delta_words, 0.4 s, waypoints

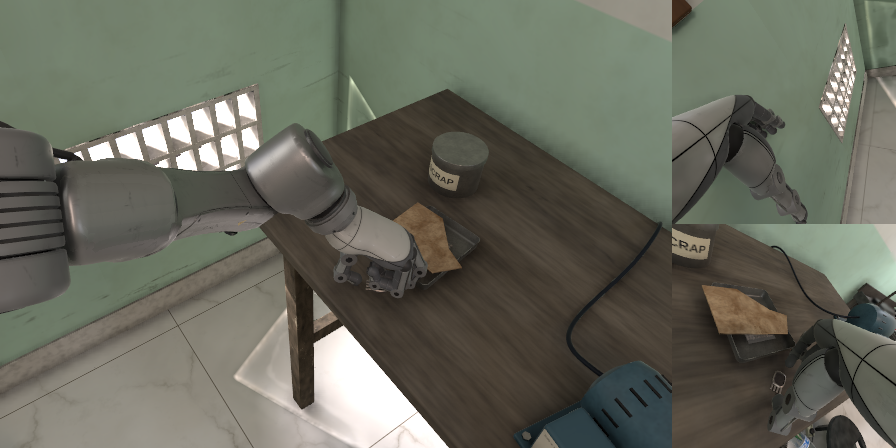R 70 590 461, 0 100 -1, 99 0 -14, 26, tips 15 21 122, 17 80 123, 7 47 80, -11 44 71. L -692 521 689, 0 100 0, -16 0 -99, 104, tips 9 10 133, 25 -112 135, 6 -113 135, -11 -113 131. Camera 600, 2 72 70, 100 -2 0

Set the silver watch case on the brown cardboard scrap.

R down 10 away 1 tipaway 0 close 1t500500501i500500500m500501499r500500499 L right 0 tipaway 0
